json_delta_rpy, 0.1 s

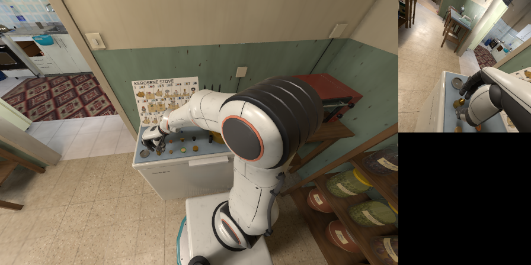R 462 322 66, 0 0 -100, 49 87 0, 33, tips 22 39 176, 33 94 178, 9 93 178, -14 57 94, -30 55 85. Base. Head -8 50. Camera 17 147 708, 64 -9 -77, -14 -99 0

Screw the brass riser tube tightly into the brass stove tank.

{"arm": {"position": {"x": 0.2, "y": -0.1, "z": -4.5}, "grip": 0.19, "middle": {"middle_x": 0.0, "middle_y": -0.9, "middle_z": 0.0}}}
